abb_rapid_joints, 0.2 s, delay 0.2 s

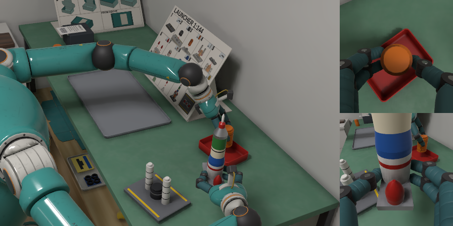R joints 36 75 12 87 141 -74 20, 527 -334 930, 29 93 -24, 96 -30 0, 36, tips 0 -28 145, 12 26 146, -12 25 146. L joints 122 24 -72 56 -108 65 -57, 709 -114 869, 48 -27 -83, -49 -87 0, 35, tips 0 27 145, 12 -25 146, -12 -25 147. Torso joints 331. Base. Camera -54 -1101 1742, 41 73 -55, 89 -45 6
T_ROB_R: MoveAbsJ [35.8,74.6,12.5,87.3,141.2,-74.4,19.7], vmax, fine, tool0;
T_ROB_R: g_MoveTo 36.1;
T_ROB_R: Set_thumb [0.0,-27.7,145.3];
T_ROB_R: Set_index [11.5,25.6,146.3];
T_ROB_R: Set_middle [-11.5,25.2,146.5];
T_ROB_L: MoveAbsJ [122.3,23.7,-72.1,56.2,-107.8,65.1,-57.2], vmax, fine, tool0;
T_ROB_L: g_MoveTo 34.8;
T_ROB_L: Set_thumb [0.0,26.9,145.4];
T_ROB_L: Set_index [11.5,-24.7,146.4];
T_ROB_L: Set_middle [-11.5,-25.3,146.6];
Set_torso [330.6];
Set_base [0.0,0.0,0.0];

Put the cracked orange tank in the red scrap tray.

T_ROB_R: g_MoveTo 21.2;
T_ROB_R: Set_thumb [0.0,-14.7,141.7];
T_ROB_R: Set_index [11.5,15.0,143.6];
T_ROB_R: Set_middle [-11.5,16.1,143.7];
T_ROB_L: MoveAbsJ [119.3,24.0,-73.6,58.0,-109.9,62.4,-55.4], vmax, fine, tool0;
T_ROB_L: g_MoveTo 20.2;
T_ROB_L: Set_thumb [0.0,17.0,142.8];
T_ROB_L: Set_index [11.5,-18.4,145.2];
T_ROB_L: Set_middle [-11.5,-17.2,144.6];
Set_base [0.1,0.0,0.0];
